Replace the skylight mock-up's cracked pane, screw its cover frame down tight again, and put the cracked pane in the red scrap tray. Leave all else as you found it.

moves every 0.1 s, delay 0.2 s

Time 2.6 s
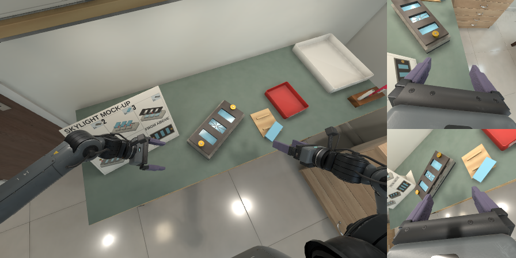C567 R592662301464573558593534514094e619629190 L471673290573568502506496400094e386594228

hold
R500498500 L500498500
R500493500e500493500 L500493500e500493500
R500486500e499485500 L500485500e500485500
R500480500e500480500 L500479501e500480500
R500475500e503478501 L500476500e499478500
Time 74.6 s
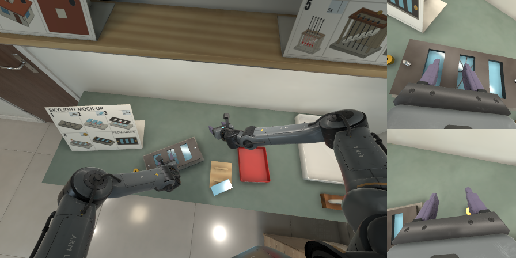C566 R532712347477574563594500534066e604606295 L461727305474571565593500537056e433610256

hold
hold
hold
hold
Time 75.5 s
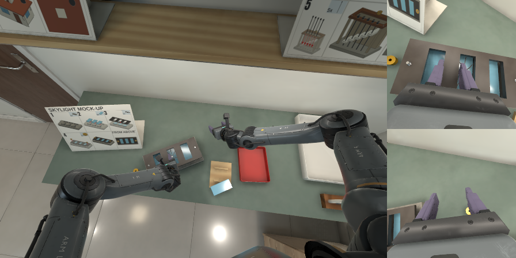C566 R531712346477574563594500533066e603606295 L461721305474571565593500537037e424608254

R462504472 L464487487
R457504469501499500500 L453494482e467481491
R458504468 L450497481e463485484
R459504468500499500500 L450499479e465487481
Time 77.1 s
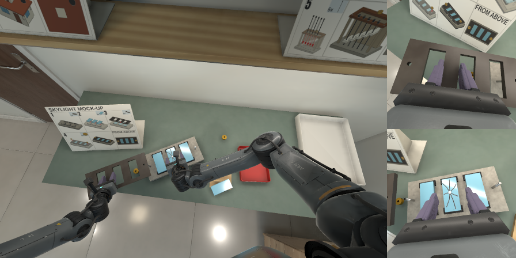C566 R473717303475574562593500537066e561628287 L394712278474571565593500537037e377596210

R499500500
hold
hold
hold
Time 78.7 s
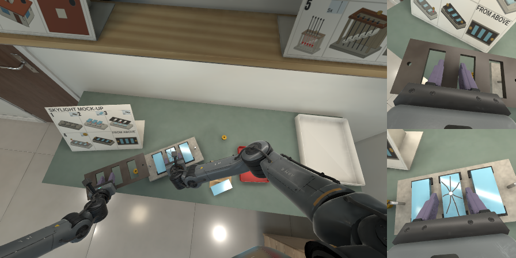C566 R471730306475574562593500537066e554632281 L393712278474571565593500537037e377596210

hold
hold
hold
hold
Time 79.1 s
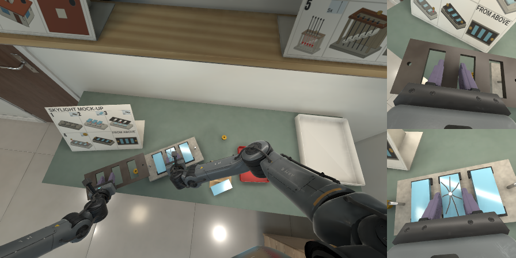C566 R471730306475574562593500537049e554632281 L393712278474571565593500537037e377596210

hold
R500488500
R502475500
R513469500500501500500
R526470499500503500500
R540482499500504500500
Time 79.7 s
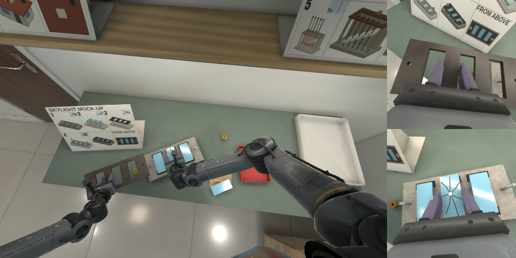C566 R473721306475574562593500537049e560629286 L393712278474571565593500537037e377596210

R549495499500504500500
R554500499500505500500
R554500498500505500500
R553500498501505499500
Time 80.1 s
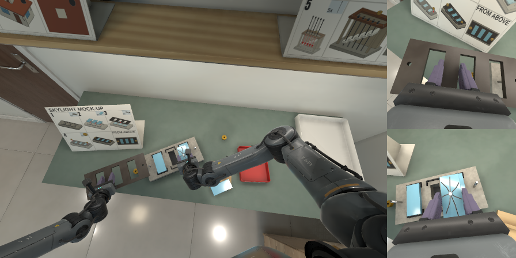C566 R493716305479574563595501531049e575623292 L394712278474571565593500537037e377596210

R553500498501505499500
R553501498500505500500
R554501498500505500500e522486505
R554500498500505500500e526491498
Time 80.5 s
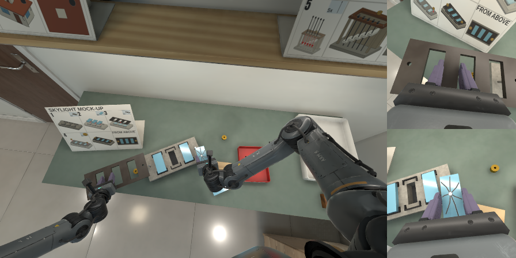C566 R517716304484574565597500524049e585615296 L393712278474571565593500537037e377596210

R553500497500505500500e531496491
R553501497501504500500e536500485
R554501497501504500500e540500480
R554500498501505500500e543498475
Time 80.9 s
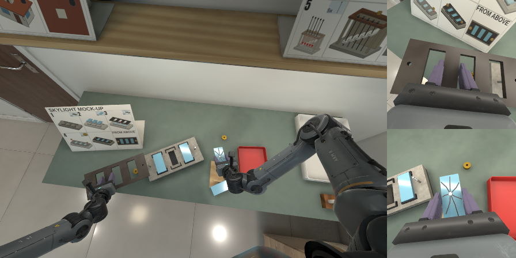C566 R541716303489574566599500517049e600613293 L393712278474571565593500537037e377596210

R553500499500505500500e544495471
R553500498500505500500e543491470
R553500498501505500500e538489471
R552504498501504500500e530489475
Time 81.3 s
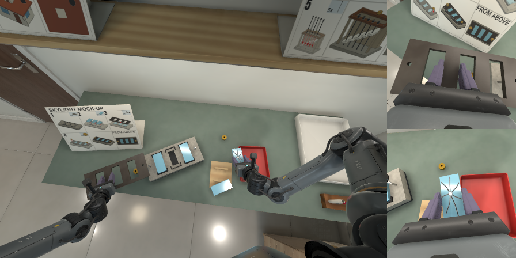C566 R566716302494574567600500509049e619610281 L393712278474571565593500537037e377596210

R548511498500504500500e521492481
R532527499
R514541499500501500500
R503541499500501500500
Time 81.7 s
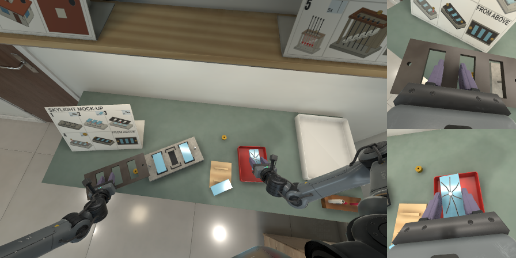C566 R586722301498574567600500503049e628608272 L394712278474571565593500537037e377596210

R500533499
R500522500
R500513500
hold
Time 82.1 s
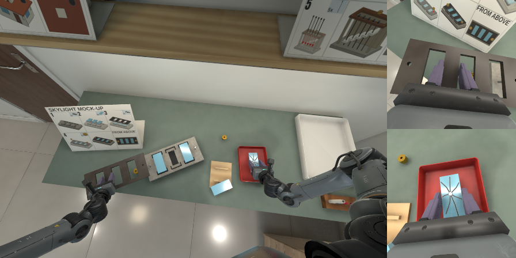C566 R587737301498574567600500503049e621618270 L393712278474571565593500537037e377596210

R500501500
hold
hold
R500500500
hold
hold
hold
R500500500500500500515
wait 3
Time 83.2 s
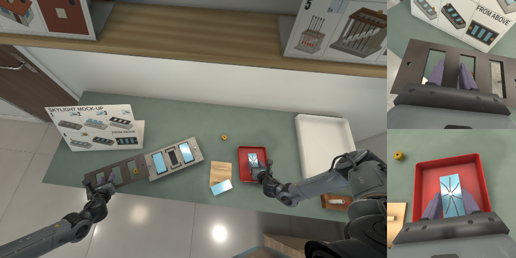C566 R587739301498574567600500503049e620619270 L393712278474571565593500537037e377596210

hold
hold
R499495500
R499484500
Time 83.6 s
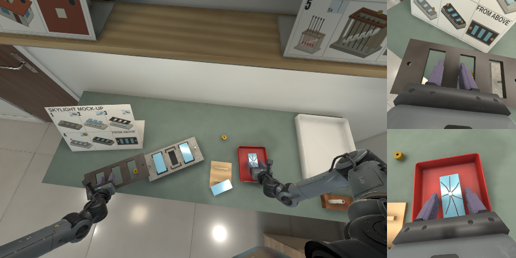C566 R587739301498574567600500503064e620619270 L393712278474571565593500537037e377596210

R499473500500498500500
R495467498500494499500
R489470495500489499500
R485482492499484499500
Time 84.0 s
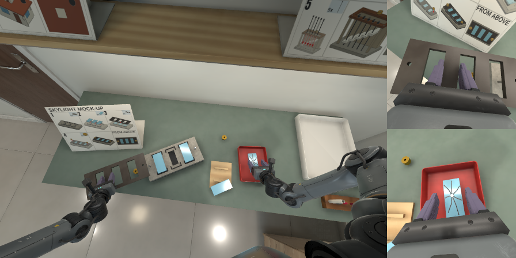C566 R586728300496574567600499507064e626612271 L394712278474571565593500537037e377596210

R483492491499482498500
R483496491500481498500e504496498
R483499491500481498500e504497497
R484500490500481498500e502497500
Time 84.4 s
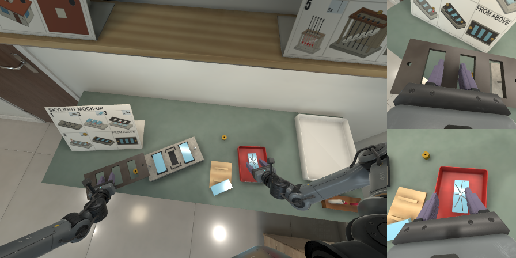C566 R579723296481575563595496532064e629607272 L393712278474571565593500537037e377596210

R483500490500482498500e500497503
R483500490500482498500
R484500490500481498500e503496500
R485500490500481498500e504496498
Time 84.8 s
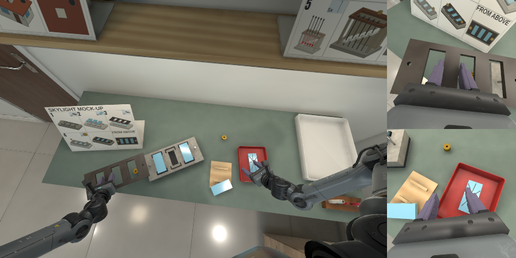C566 R571723292467576556581493558064e629606272 L393712278474571565593500537037e377596210

R485500489500482498500
R484500489501482499500
R483500490501481499500
R484500489500481498500
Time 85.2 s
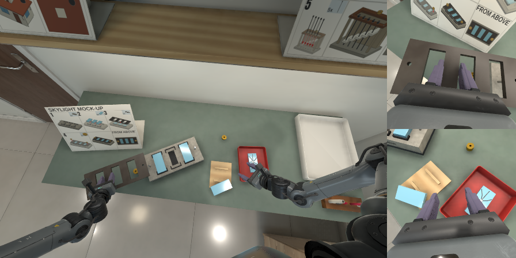C566 R565723287455577545561490578064e630604273 L393712278474571565593500537037e377596210

R485500489500482498500
R485500489501482498500e500497502
R485500490501481498500e500498502
R486501489501481498500
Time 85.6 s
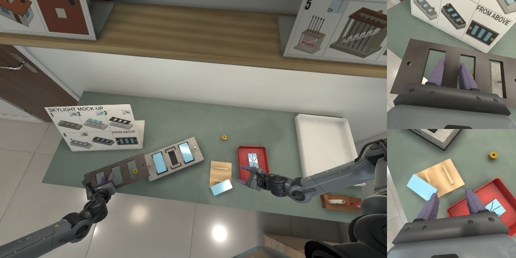C566 R558723282446578532536488592064e630603274 L393712278474571565593500537037e377596210

R485500490501482499500
R485499489501482499500
R486500488501481499500
R486500489502481499500
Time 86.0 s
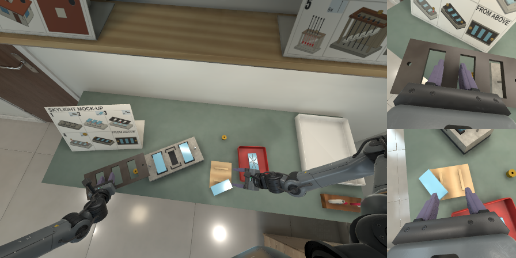C567 R553724275441579516508485599064e630604275 L396713275473571565593500538037e379597207

R486500490502482499500
R486501489501482499500
R487502489501483499500
R489503492501486499500
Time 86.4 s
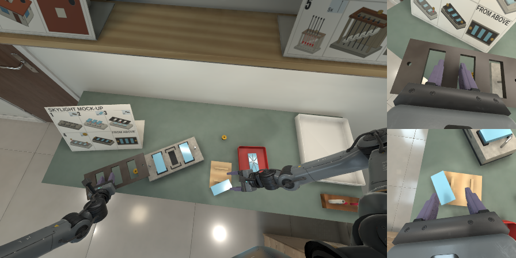C567 R547724270439580501479483596064e627604280 L396713275473571565593500538037e379597207

R492504494501489499500
R495506496501493499500
R497506497500496500500
R499505499500498500500
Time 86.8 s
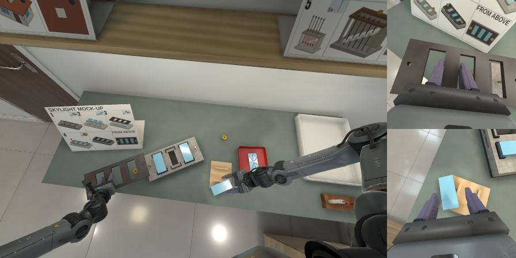C567 R544726267441580492462481591064e623605283 L396713275473571565593500538037e379597207

R500503500
hold
hold
hold
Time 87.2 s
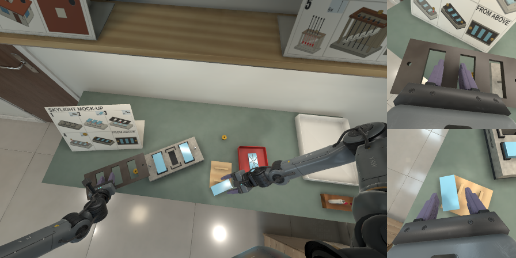C567 R543728266441580491461481590064e621606283 L396713275473571565593500538037e379597207

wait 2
R497508499
R495516498
R493519496
R493520496e484515501
R495516497500500499500
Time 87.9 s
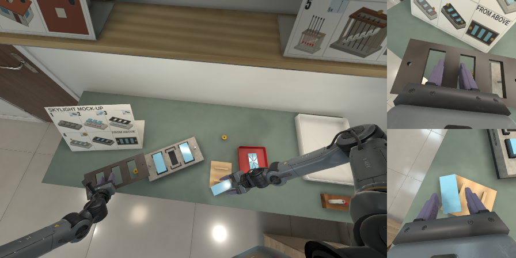C567 R542733265441580491461481590064e618611283 L396713275473571565593500538037e379597207

R496510499
R499505499
hold
hold
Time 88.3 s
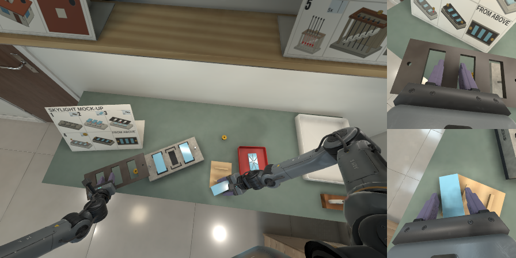C566 R538737267442581491461482590064e611614285 L393712278474571565593500537037e377596210

R500500501500500500475
R500501501
hold
hold
hold
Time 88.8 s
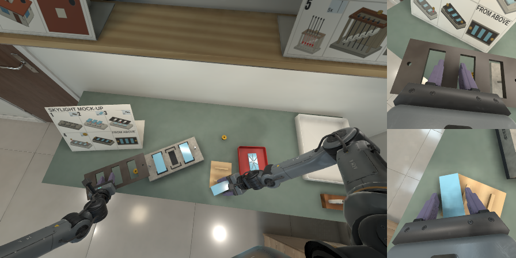C566 R538737267442581491461482590064e611614285 L393712278474571565593500537037e377596210

hold
R500500500
hold
hold
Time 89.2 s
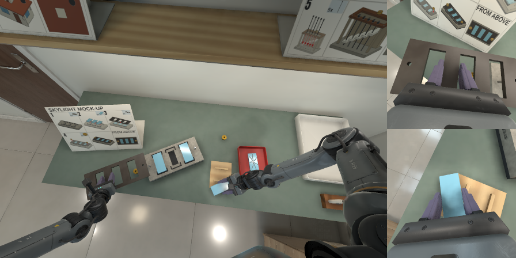C566 R538738267442581491461482590049e611614285 L393712278474571565593500537037e377596210

hold
R500487500
R500474500
R500465501500501500500
R496461502500502500500
R487466507499507501500
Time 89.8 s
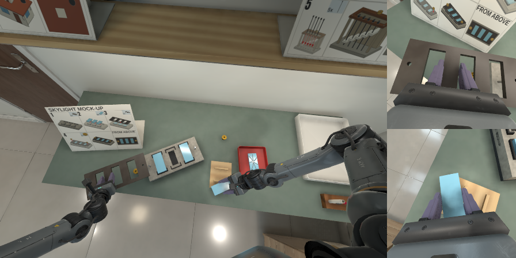C566 R538728267442581492462482591049e617607286 L393712278474571565593500537037e377596210

R478476513498514501500
R473487515498517501500
R472495515498518501500
R472499516498518502500
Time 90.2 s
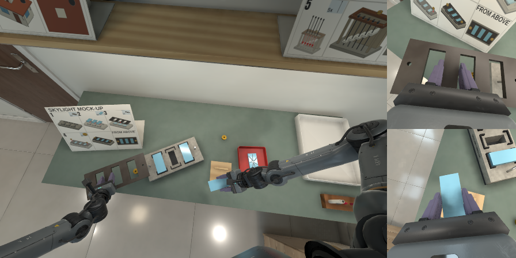C566 R530716271441581501479483596049e619603286 L393712278474571565593500537037e377596210

R472500517498518502500
R472500516498518502500
R472499515499518501500
R473500516499518501500
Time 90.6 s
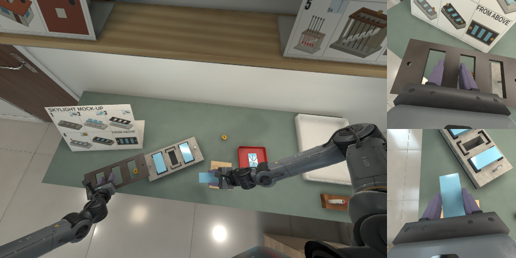C566 R517716279441579515507487599049e613610286 L393712278474571565593500537037e377596210

R473500516498518502500e480515501
R474499516498518502500e479515501
R474499516499518502500
R473499516499518502500
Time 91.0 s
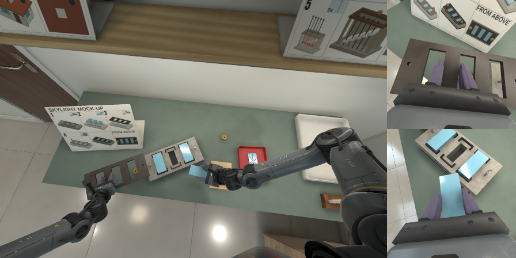C566 R505716286445579529534490593049e604617286 L393712278474571565593500537037e377596210

R473499516499518502500
R474499516499518502500
R474500515499518502500
R474499515500518503500
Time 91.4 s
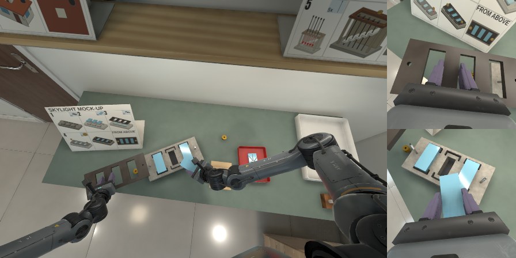C566 R494716293453578542559493580049e594625284 L393712278474571565593500537037e377596210

R474499515500518503500
R474499516499518502500
R474500515499518502500
R475502515500517503500
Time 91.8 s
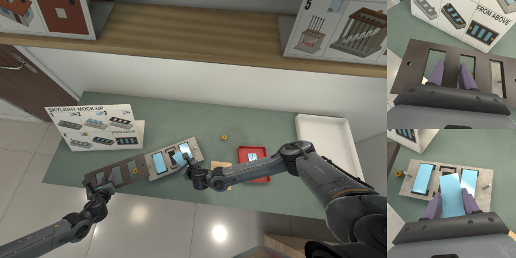C566 R482716300463577553579497561049e581633280 L393712278474571565593500537037e377596210

R477506513500516502500
R482514510500513502500
R487520507501508501500
R495519503501504500500
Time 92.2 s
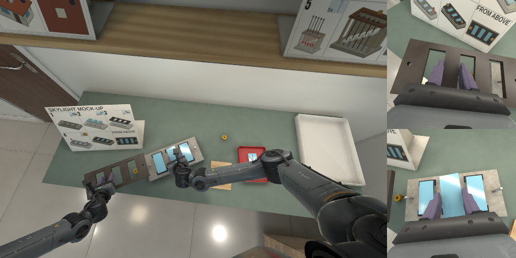C566 R472720306474576560592500540049e566638275 L393712278474571565593500537037e377596210

R499514500
R500509500
R500505500
hold
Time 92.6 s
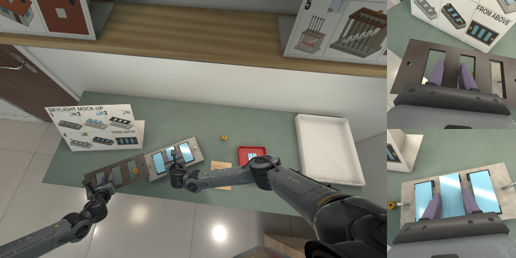C566 R471726306476575562593500536049e560639272 L394712278474571565593500537037e377596210

hold
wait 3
R500501501500499501500
R500504501499499501500
R500505501
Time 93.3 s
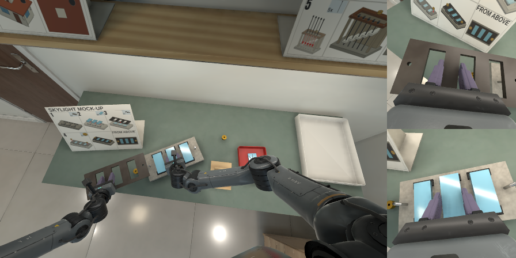C566 R471727306476575561593500537049e561639271 L393712278474571565593500537037e377596210

R499504500
R500504500
R500505500
hold
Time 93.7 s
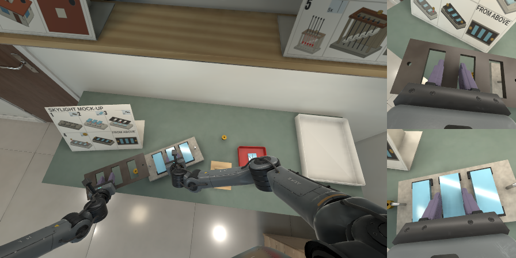C566 R471729306475575561593501537049e560640271 L393712278474571565593500537037e377596210

hold
hold
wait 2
R500501500500500500514
hold
